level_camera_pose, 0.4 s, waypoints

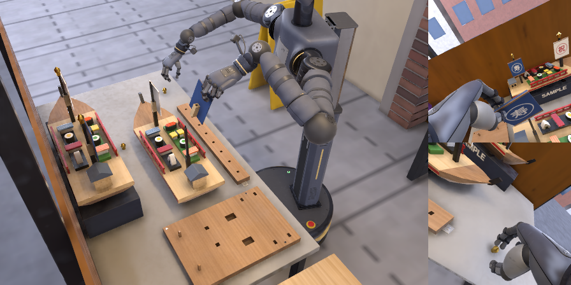R -228 1133 1755, 0 100 0, -87 0 -50, 30, tips 15 24 124, 24 69 125, 6 70 125, -10 40 66, -21 39 60. L -31 783 1097, -39 92 6, 78 30 55, 0, tips 14 -40 123, 23 -53 125, 5 -54 125, -10 -43 55, -22 -42 51. Base. Camera 1205, -1 67 74, 100 1 0
R443783689500600500413500450030t500500500i500500500m500500500r500500500l500500500 L492696524461592506578530555000t500500500i500500500m500500500r500500500l500500500 B500500500

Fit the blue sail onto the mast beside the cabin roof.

R443784689500600500413500451031i500499500l500500501 L492696525461592505578530555000t502482492i498509496m500509495r500501500 B478500488
